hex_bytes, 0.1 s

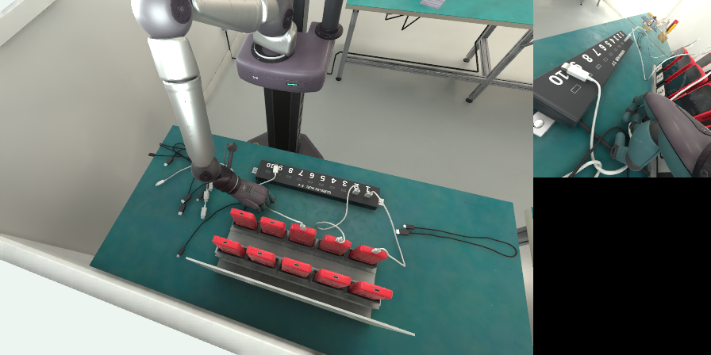R -63 753 295, 8 100 -1, 95 -8 -29, 9, tips 18 30 106, 18 65 108, 6 43 75, -10 40 66, -21 39 60. Base. Camera 754, -5 89 45, 100 6 0

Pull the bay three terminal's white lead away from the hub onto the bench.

800800800800800800FAA800800800800800800800800800800800800800800800800800800
